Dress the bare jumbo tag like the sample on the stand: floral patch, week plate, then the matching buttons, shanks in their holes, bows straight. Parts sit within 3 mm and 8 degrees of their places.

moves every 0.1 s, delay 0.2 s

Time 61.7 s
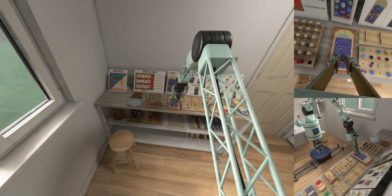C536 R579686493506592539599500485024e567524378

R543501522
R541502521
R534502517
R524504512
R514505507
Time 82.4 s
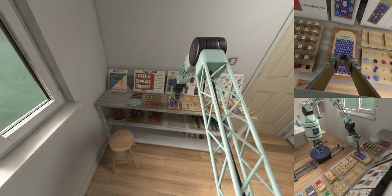C536 R577691498505592539599500486025e566530381

R500497500
R500494500
R501492500
R503492499
R508493498
R515494497
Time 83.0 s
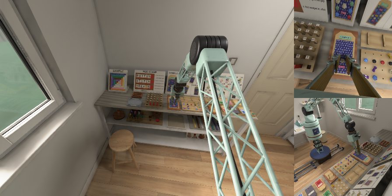C536 R577689498505592539599500486025e566529380

R526497495
R537498492
R547499489
R551500488
R553501488
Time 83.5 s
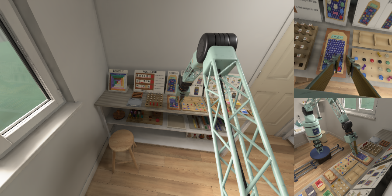C536 R588686495506592539599500486025e573526378

R553500489
R553500489
R552500489
R546501490
R538503491
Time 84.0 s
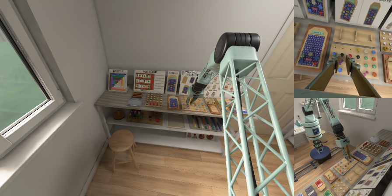C536 R619686488505592539599501486025e591525374

R527504494
R517505496
R508503498
hold
hold
